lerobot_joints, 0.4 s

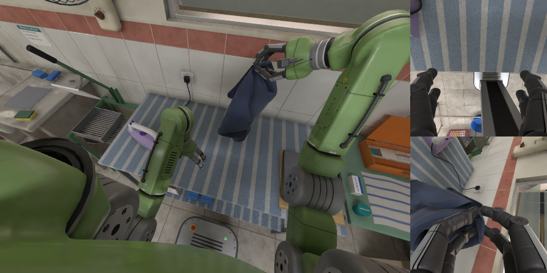R joints 0 5 86 59 90 -130 31, 572 -26 1364, 49 67 -55, 44 36 83, 0, tips 17 -4 146, 18 10 145, -18 9 148, -18 -8 147. L joints -5 -60 96 82 108 161 -156, 349 172 1041, 0 0 -100, 0 -100 0, 126, tips 18 74 147, 18 -74 147, -18 -74 147, -18 74 147. Torso joints 798. Base. Camera 101 19 1632, 53 15 -83, 27 -96 0
{"right_j1.pos": -0.5, "right_j2.pos": 5.2, "right_j3.pos": 86.2, "right_j4.pos": 58.7, "right_j5.pos": 90.1, "right_j6.pos": -129.6, "right_j7.pos": 30.6, "right_grip.pos": 0, "right_thumb_x.pos": 17.4, "right_thumb_y.pos": -4.5, "right_thumb_z.pos": 146.2, "right_index_x.pos": 18.4, "right_index_y.pos": 9.6, "right_index_z.pos": 145.2, "right_middle_x.pos": -18.4, "right_middle_y.pos": 8.8, "right_middle_z.pos": 147.7, "right_ring_x.pos": -18.4, "right_ring_y.pos": -7.6, "right_ring_z.pos": 146.9, "left_j1.pos": -5.4, "left_j2.pos": -60.4, "left_j3.pos": 95.7, "left_j4.pos": 82.0, "left_j5.pos": 108.4, "left_j6.pos": 161.2, "left_j7.pos": -156.2, "left_grip.pos": 100, "left_thumb_x.pos": 18.4, "left_thumb_y.pos": 74.0, "left_thumb_z.pos": 146.6, "left_index_x.pos": 18.4, "left_index_y.pos": -74.1, "left_index_z.pos": 146.5, "left_middle_x.pos": -18.4, "left_middle_y.pos": -74.1, "left_middle_z.pos": 146.5, "left_ring_x.pos": -18.4, "left_ring_y.pos": 74.1, "left_ring_z.pos": 146.5, "t1.pos": 798.1, "forward.pos": 0.0, "left.pos": 0.0, "turn_left.pos": 0.0}

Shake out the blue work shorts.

{"right_j1.pos": -0.2, "right_j2.pos": 12.6, "right_j3.pos": 85.8, "right_j4.pos": 59.3, "right_j5.pos": 92.1, "right_j6.pos": -129.9, "right_j7.pos": 53.0, "right_grip.pos": 0, "right_thumb_x.pos": 18.2, "right_thumb_y.pos": 25.3, "right_thumb_z.pos": 125.8, "right_index_x.pos": 18.4, "right_index_y.pos": -29.0, "right_index_z.pos": 118.1, "right_middle_x.pos": -18.4, "right_middle_y.pos": -36.5, "right_middle_z.pos": 113.4, "right_ring_x.pos": -18.4, "right_ring_y.pos": 35.5, "right_ring_z.pos": 113.8, "left_j1.pos": -5.4, "left_j2.pos": -60.1, "left_j3.pos": 95.2, "left_j4.pos": 82.3, "left_j5.pos": 108.5, "left_j6.pos": 161.0, "left_j7.pos": -156.0, "left_grip.pos": 100, "left_thumb_x.pos": 18.4, "left_thumb_y.pos": 74.0, "left_thumb_z.pos": 146.6, "left_index_x.pos": 18.4, "left_index_y.pos": -74.1, "left_index_z.pos": 146.5, "left_middle_x.pos": -18.4, "left_middle_y.pos": -74.1, "left_middle_z.pos": 146.5, "left_ring_x.pos": -18.4, "left_ring_y.pos": 74.1, "left_ring_z.pos": 146.5, "t1.pos": 799.5, "forward.pos": 0.2, "left.pos": 0.1, "turn_left.pos": 0.0}
